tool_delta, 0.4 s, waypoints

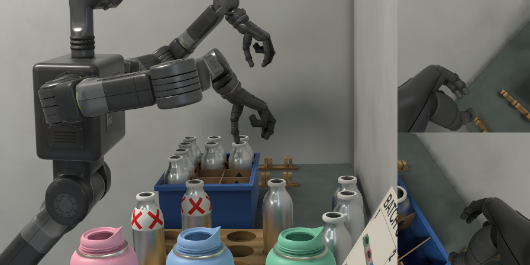R 119 373 1679, 1 100 3, 95 -2 32, 63, tips 15 8 124, 23 86 125, 7 86 125, -10 40 66, -22 39 59. L 178 231 2109, 0 100 0, -92 0 39, 26, tips 15 -27 124, 21 -68 126, 4 -67 125, -9 -33 67, -20 -33 62. Base. Camera 1384, -1 21 98, 100 5 0

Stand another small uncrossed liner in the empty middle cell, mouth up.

R349474503501498523501t500499500i500500500m500500500r500500500l500500500 L500500500500500500499t501499499i500500500m500501499r499500501l500500500 B500500500
